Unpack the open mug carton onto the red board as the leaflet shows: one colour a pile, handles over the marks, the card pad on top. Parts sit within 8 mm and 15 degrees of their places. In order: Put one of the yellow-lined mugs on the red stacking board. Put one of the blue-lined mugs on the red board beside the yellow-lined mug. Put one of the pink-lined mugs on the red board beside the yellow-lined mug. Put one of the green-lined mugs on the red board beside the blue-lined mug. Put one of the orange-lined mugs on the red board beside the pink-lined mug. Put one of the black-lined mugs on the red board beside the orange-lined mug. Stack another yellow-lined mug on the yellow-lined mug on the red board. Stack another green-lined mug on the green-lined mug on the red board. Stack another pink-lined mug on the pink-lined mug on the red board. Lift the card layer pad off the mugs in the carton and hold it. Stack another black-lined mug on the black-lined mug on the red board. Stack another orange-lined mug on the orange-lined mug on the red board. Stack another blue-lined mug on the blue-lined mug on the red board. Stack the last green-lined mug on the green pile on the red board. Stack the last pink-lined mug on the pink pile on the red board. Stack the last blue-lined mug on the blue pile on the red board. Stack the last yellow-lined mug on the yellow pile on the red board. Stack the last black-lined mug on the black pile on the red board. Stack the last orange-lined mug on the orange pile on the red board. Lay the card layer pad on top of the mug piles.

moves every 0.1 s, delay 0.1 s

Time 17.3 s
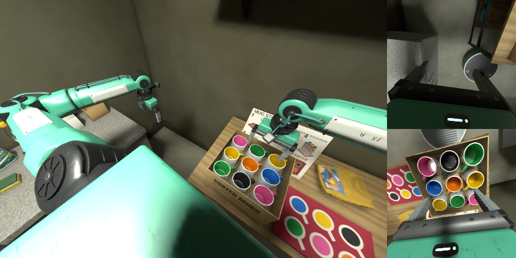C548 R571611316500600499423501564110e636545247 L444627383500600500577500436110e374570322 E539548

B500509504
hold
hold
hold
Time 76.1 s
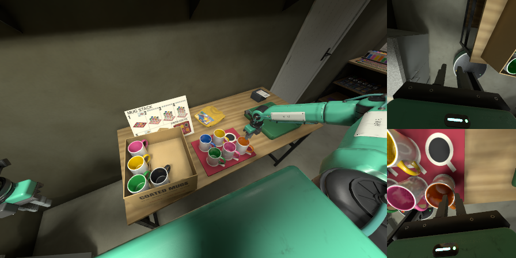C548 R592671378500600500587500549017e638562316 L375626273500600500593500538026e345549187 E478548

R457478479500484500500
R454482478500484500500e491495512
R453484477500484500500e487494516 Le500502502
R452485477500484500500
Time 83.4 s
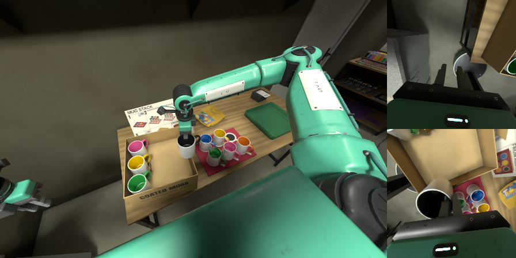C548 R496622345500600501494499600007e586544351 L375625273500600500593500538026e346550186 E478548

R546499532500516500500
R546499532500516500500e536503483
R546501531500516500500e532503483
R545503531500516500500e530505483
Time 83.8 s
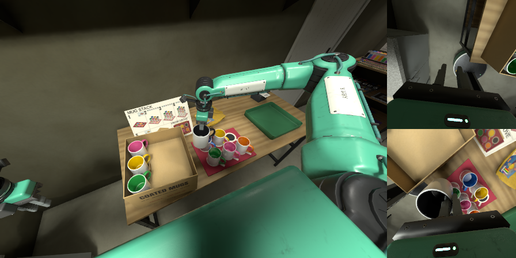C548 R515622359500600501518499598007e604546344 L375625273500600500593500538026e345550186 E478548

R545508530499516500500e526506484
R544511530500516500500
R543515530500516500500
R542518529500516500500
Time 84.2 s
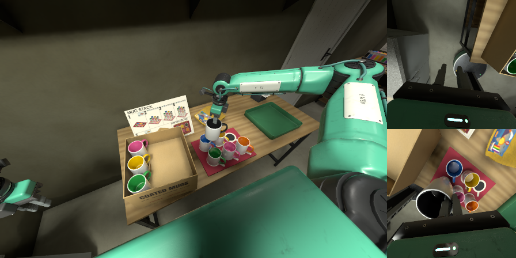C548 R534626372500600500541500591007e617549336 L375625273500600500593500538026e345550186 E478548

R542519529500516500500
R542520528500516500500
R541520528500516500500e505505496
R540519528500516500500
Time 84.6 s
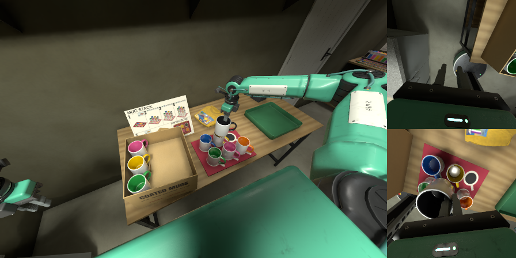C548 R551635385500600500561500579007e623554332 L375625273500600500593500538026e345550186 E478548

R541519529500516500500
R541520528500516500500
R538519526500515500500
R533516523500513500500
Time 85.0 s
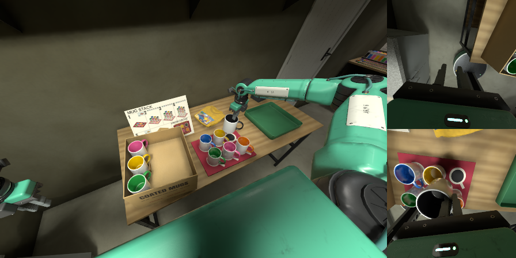C548 R569644397501600500578500562007e625557330 L375625273500600500593500538026e345550186 E478548

R525511518500510500500
R517507512500507500500
R509502505501504500500
R503499500
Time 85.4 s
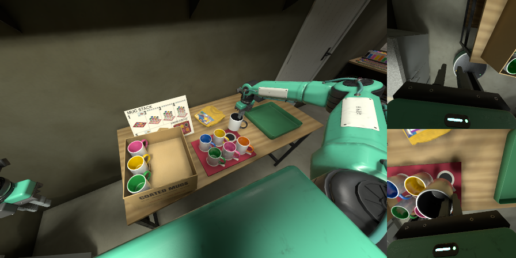C548 R580651406501600499587500549007e623560331 L375625273500600500593500538026e345550186 E478548

hold
hold
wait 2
R499498499
R498497499
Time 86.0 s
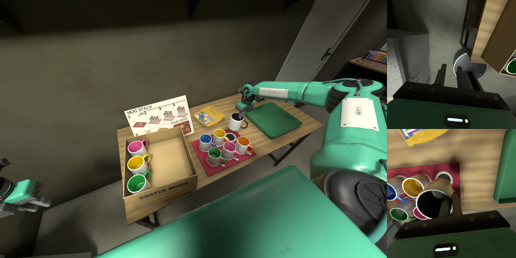C548 R581651406501600500588499548007e624560331 L375625273500600500593500538026e345550186 E478548

R498497499499500501500
hold
hold
hold
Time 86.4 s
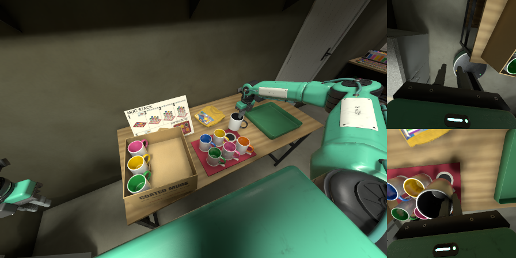C548 R581651407500600500588500548007e623560332 L375625273500600500593500538026e345550186 E478548

R501508498
R501521498
R501534498500501500500e490510507
R501541498e486515511
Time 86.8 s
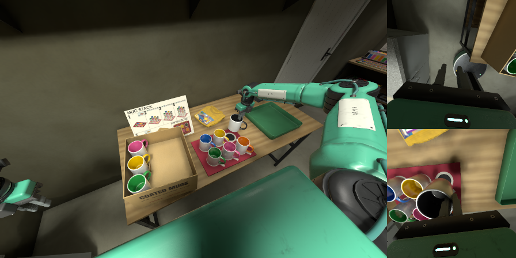C548 R581655406500600500588500548007e622561333 L375625273500600500593500538026e345550187 E478548

R501543498500501500500e485516510
R500540498500501501500
R500529499
R500519498
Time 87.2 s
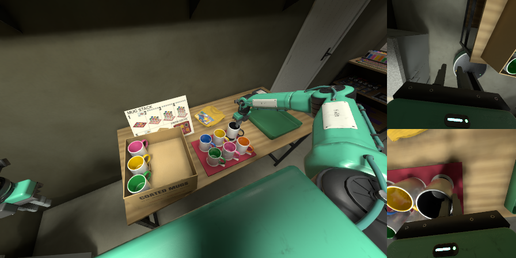C548 R581674406500600500589500546007e617568336 L375626273500600500593500538026e345550186 E478548

R500511498
R500508498501500500511
R500504499
hold
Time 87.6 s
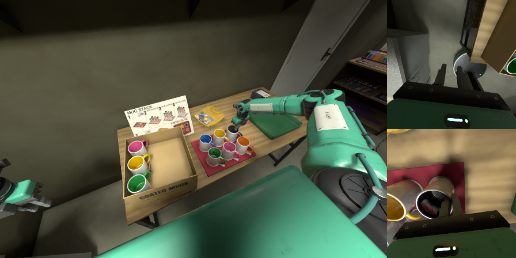C548 R581681406500600500589500546010e615572337 L375626273500600500593500538026e345550186 E478548

hold
hold
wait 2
R501489499499500499500
R500477498
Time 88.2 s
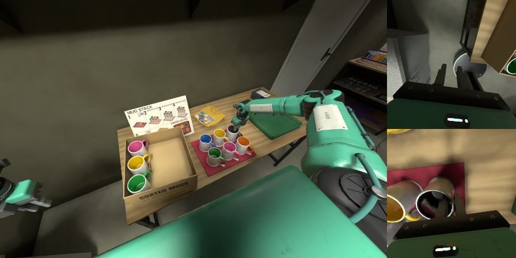C548 R581681406500600501589500546018e615572337 L375626273500600500593500538026e345550187 E478548

R497468497
R491466494
R479468487500501500500
R466473481
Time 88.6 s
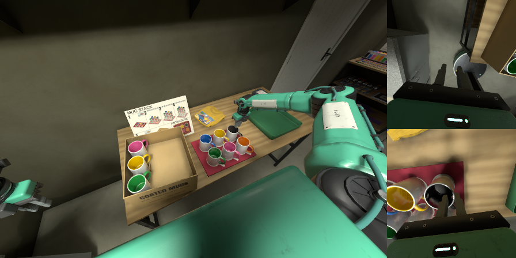C548 R580670405501600500589499546018e618567335 L375626273500600500593500538026e345550187 E478548

R458479476500501500500e497487503
R455483475500502500500
R454485474
R454486474499501501500
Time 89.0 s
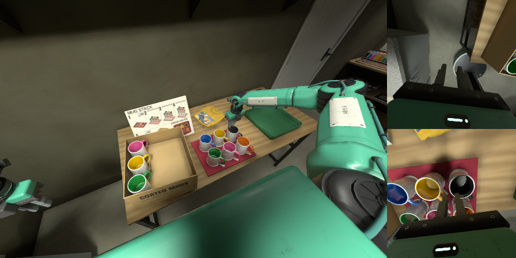C548 R563661396501600500590499544018e618562336 L375626273500600500593500538026e345549187 E478548

R454486473499501501500
R454487473500502500500e482494513
R454487473e479493514
R454486474500501500500e477494514
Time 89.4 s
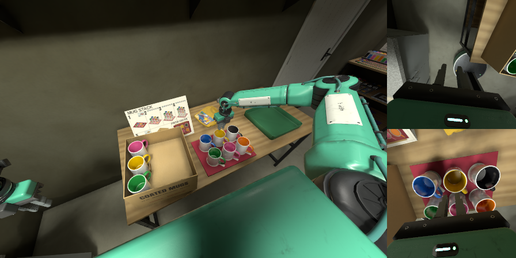C548 R544655385501600500591499542018e613559339 L375626273500600500593500538026e345549187 E478548

R454486474499501501500e476496514
R453486473499502501500e472497515
R454486473e469496515
R454487474500501500500e467495515
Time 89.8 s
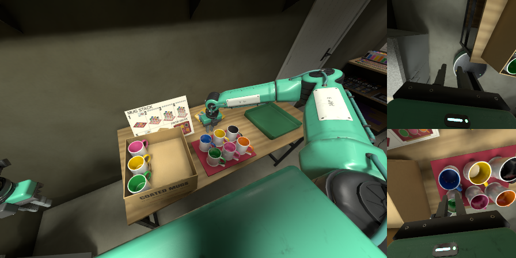C548 R524650375500600500592500540018e604557345 L375626273500600500593500538026e345549187 E478548

R454488473500501500500e466496514
R454489473e461497514
R454491473500502500500e459498513
R453492473e456499511 Le499499502
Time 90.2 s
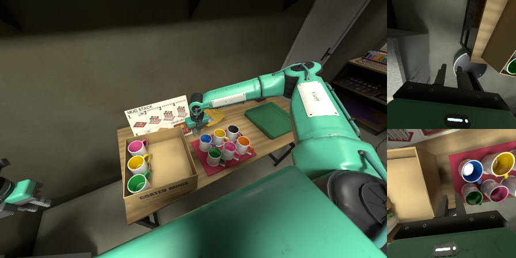C548 R504645364501600500592499539018e589555351 L375626273500600500593500538026e345550187 E478548

R454495473499501501500e457502509
R454496473499501501500e455502507 Le500501503
R453497473500502500500
R453498473
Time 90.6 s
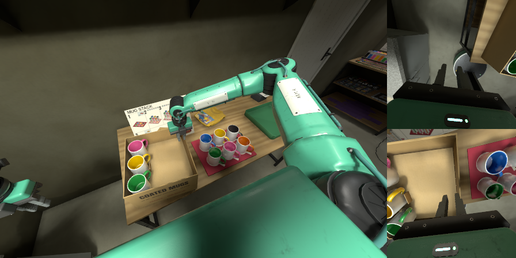C548 R484642353501600499593500537018e571554355 L375625273500600500593500538026e346550186 E478548

R454500473500501501500
R454500473500501501500
R454500473500502501500
R455500473e451505493
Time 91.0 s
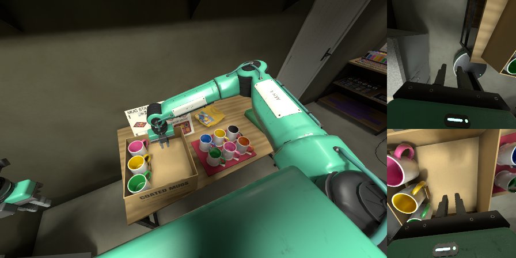C548 R464642342501600500594499535018e550556356 L375625273500600500593500538026e346550187 E478548

R458500475500501500500e453504491
R462500478500501500500e458504490
R471500482
R481499487500501501500
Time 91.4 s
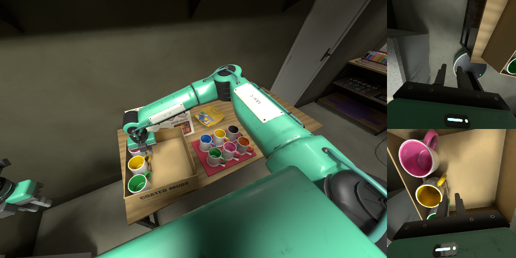C548 R447643332501600500594499533018e531559352 L376626273500600500593500538026e346550187 E478548

R491499494
R498499498
hold
hold
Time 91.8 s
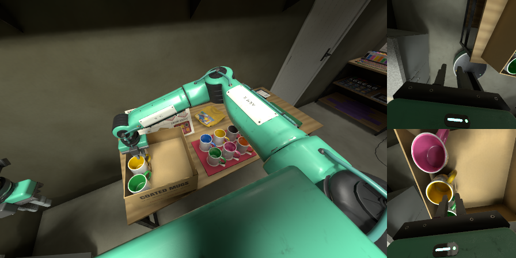C548 R440643328501600500595499532018e525559350 L376625273500600500593500538026e346549187 E478548

hold
hold
R503499499
hold
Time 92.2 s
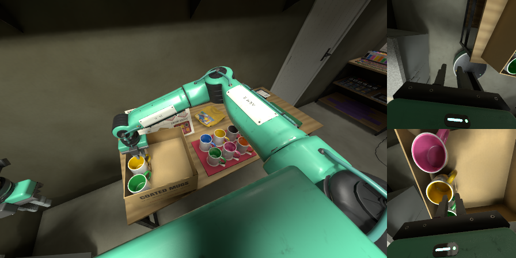C548 R439643328501600500595499532018e525559350 L376625273500600500593500538026e346550187 E478548

R503500500
hold
hold
hold
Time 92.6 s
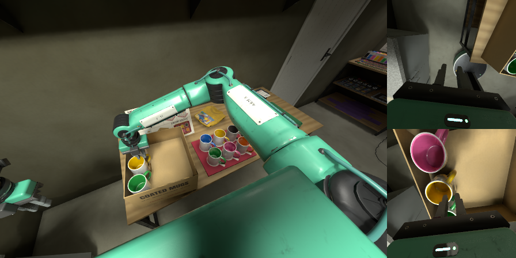C548 R440643328501600500595500532018e526559350 L376625273500600500593500538026e346550187 E478548

R501509500
R500521500500499501500
R500528500
R501529500
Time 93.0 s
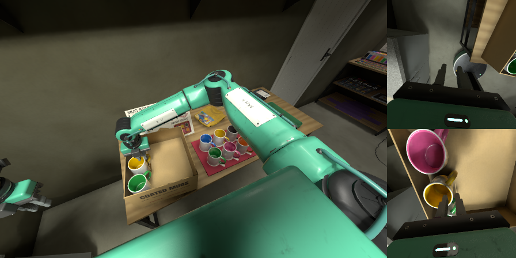C548 R440649328500600499594500533018e525562350 L376625273500600500593500538026e346550187 E478548

R502524499
R502516500
R502508500
hold
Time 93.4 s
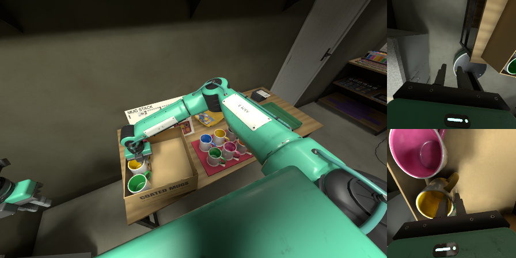C548 R440658328500600499594500533018e524568349 L376625273500600500593500538026e346550187 E478548

R501499499
R501499499500500500483
hold
hold
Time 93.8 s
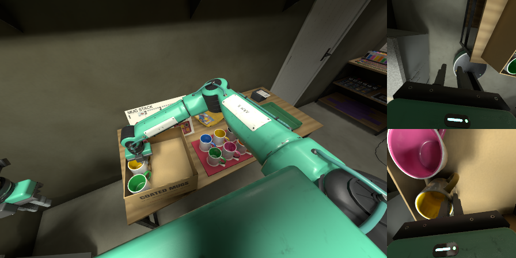C548 R440659328500600499594500533006e524569349 L376625273500600500593500538026e346550187 E478548

hold
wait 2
R501490500501500501500
R502479500
R501466499
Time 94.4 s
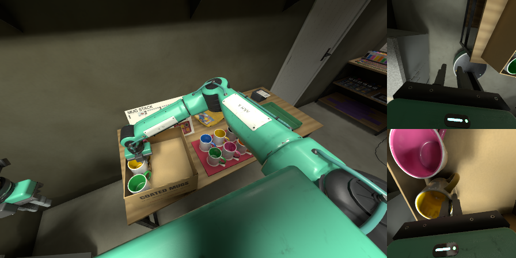C548 R440656328500600500594500533006e524568349 L376625273500600500593500538026e346549187 E478548

R501457499
R501449499
R502448499500501500500
R506454501500504500500e506472501
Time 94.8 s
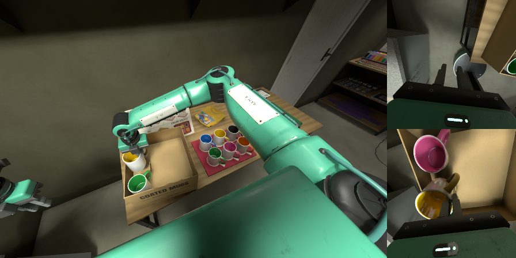C548 R440638329500600501594500533006e526558350 L376625273500600500593500538026e346550187 E478548

R513463505500508500500
R526473511500512500500
R539481517500516501500
R547488522500518501500
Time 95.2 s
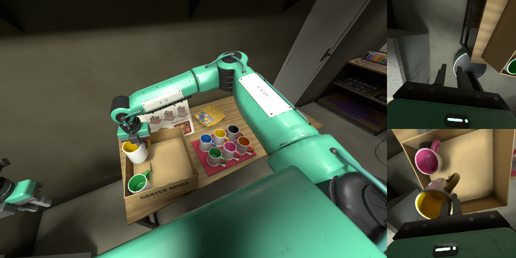C548 R447625332500600501598499519006e533548352 L376626273500600500593500538026e346549187 E478548

R550494523499518500500
R550497523499518500500
R549498523500518500500
R549498523501518500500e549498499
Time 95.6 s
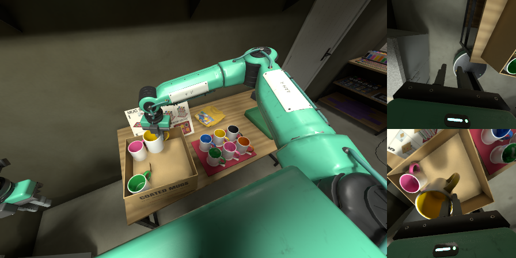C548 R467623342500600500600500492006e554546355 L376625273500600500593500538026e346550186 E478548

R550499523500518500500e548496496
R550498523500518500500
R550499522500518500500
R550498523500518500500
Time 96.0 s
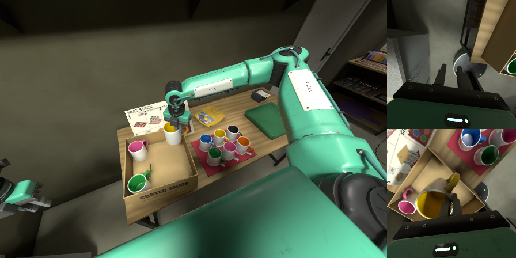C548 R488623352500600500594500466006e575545354 L375626273500600500593500538026e346550186 E478548

R550498523500518500500
R550498523500518501500
R550499523501518500500e543502483
R550502523501519500500e539501482
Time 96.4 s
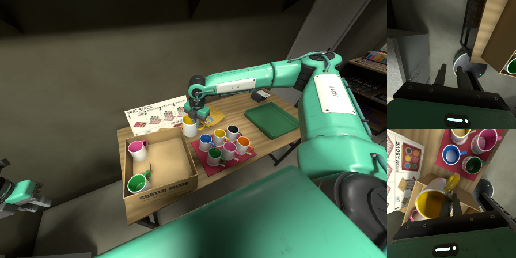C548 R506623360500600500584500445006e596546348 L375626273500600500593500538026e345550186 E478548

R549505522500518500500e535504482
R548511522500518500500e531509483
R546516521500518500500e527510484
R544522520500518500500e524511485
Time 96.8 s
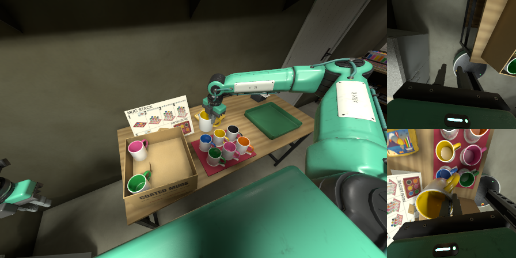C548 R526626370500600500566500425006e611548340 L375625273500600500593500538026e345550186 E478548

R541526519501518500500e518512488
R537526517501517500500e514510490
R532524514501515500500
R525519511501512500500
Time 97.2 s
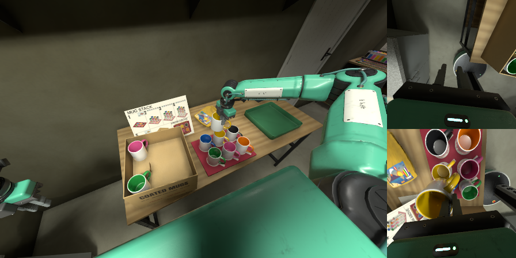C548 R545638380501600500541500409006e620553334 L375625273500600500593500538026e345549186 E478548

R517512507501508500500
R509505503
R503500500500501500500
hold
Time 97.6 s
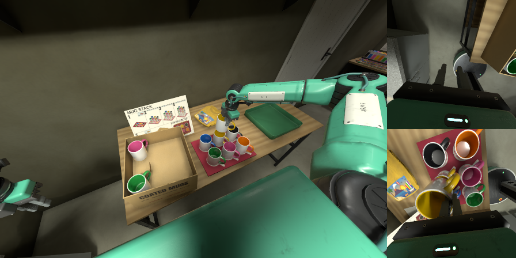C548 R552643382501600500532500405006e623555332 L375625273500600500593500538026e345550186 E478548

hold
R500498499
hold
R500498499
R499498499
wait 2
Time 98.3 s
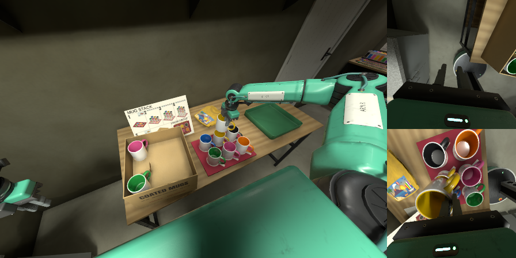C548 R551643383501600500532499405006e622555332 L375625273500600500593500538026e345550186 E478548

hold
R501506498501499501500
R502515497
R503522496501499501500
R502523497
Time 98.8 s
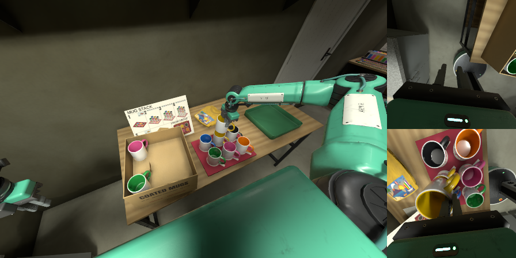C548 R552646382500600500533500405006e623557332 L375625273500600500593500538026e345550186 E478548

R501518498501499500500
R500512499
R500508499
R501507499500500500511
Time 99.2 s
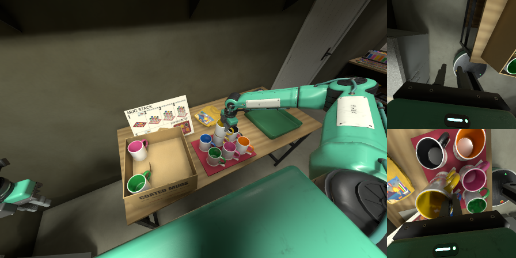C548 R552655381500600501534501406006e621560333 L375625273500600500593500538026e345550186 E478548

R500503499
R500500499
hold
hold
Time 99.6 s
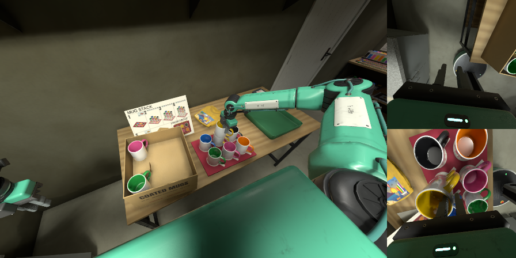C548 R552657382500600501534501406017e621560334 L375625273500600500593500538026e345550187 E478548

hold
R501489499e499494501
R500478498
R498471497500498500500
R494471494499495500500
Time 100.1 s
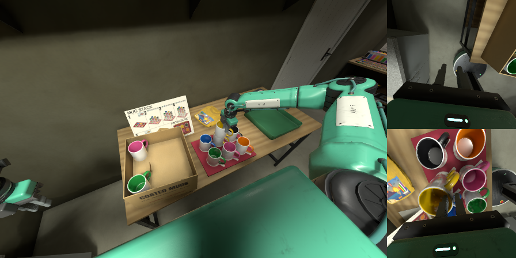C548 R552654382500600501534501406017e622559333 L375626273500600500593500538026e345550187 E478548

R483474487500490500500
R472482478500486500500
R463490473500483500500
R460496471500482500500e479494516
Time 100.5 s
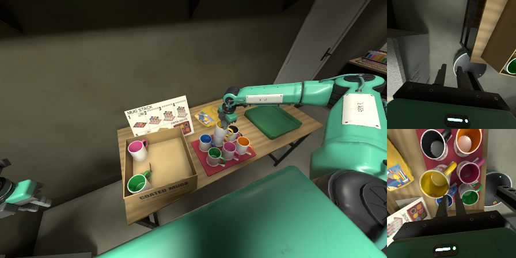C548 R545644377500600500546501411017e621556334 L375626273500600500593500538026e345550187 E478548

R459499470500481500500
R460500470500481500500
R460500469500481500500
R460500469500481500500
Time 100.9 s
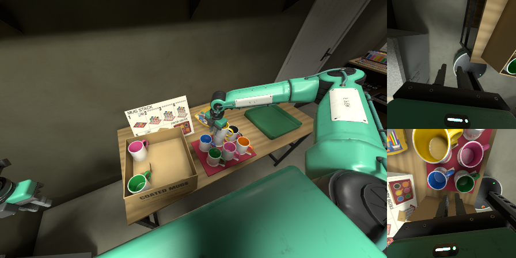C548 R528643364500600500569500427017e612555340 L375626273500600500593500538026e345550187 E478548

R460500470500482500500e463498519
R460500470499482500500
R460499470499481500500
R460500469500481501500
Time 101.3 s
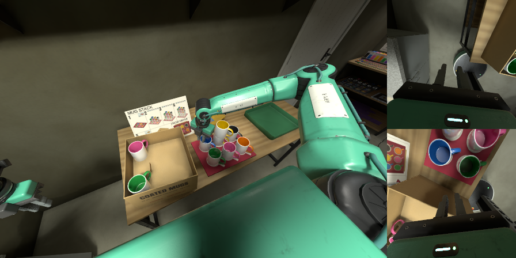C548 R511644352500600500586500449017e597555348 L375626273500600500593500538026e345550187 E478548

R461500470500482501500e457501513
R461500470500482500500e454500512
R460499470500481500500e452500510
R460499469500481501500
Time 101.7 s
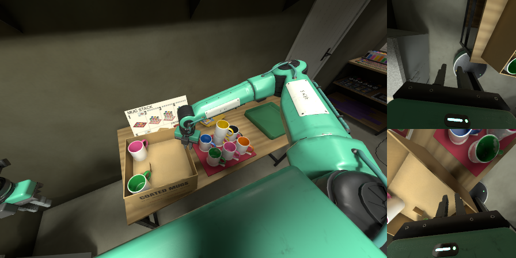C548 R493643340500600500597500474017e579555354 L375625273500600500593500538026e345550187 E478548

R460500470500482501500
R461500470500482500500
R461500470500481500500
R461500470500481501500e451503497
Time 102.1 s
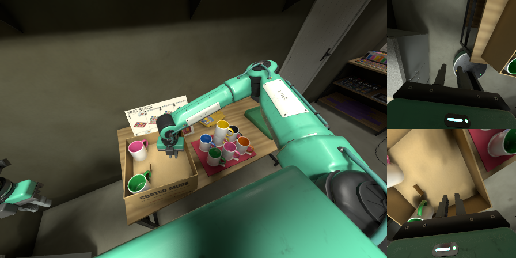C548 R476643327500600500600500501017e558556356 L375626273500600500593500538026e346550187 E478548

R461500470500482501500e450503494
R462499470500482500500e451504492
R464499471500483500500e455504490
R467500475500484501500
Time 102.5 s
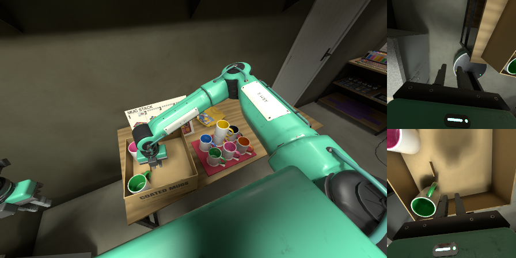C548 R459644315501600500596500529017e537558354 L376626273500600500593500538026e346550187 E478548

R475500480500487501500
R483499486500491501500
R492499493
hold
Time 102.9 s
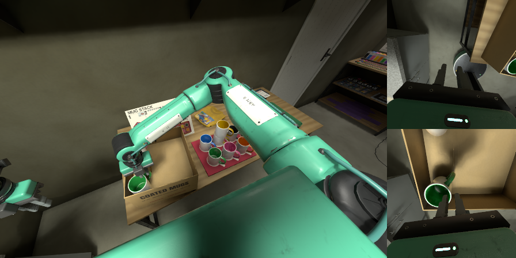C548 R448644306500600500589500546017e524559350 L376626273500600500593500538026e346549187 E478548

R502499499500500500500
R502499499
R501501499
R502510498
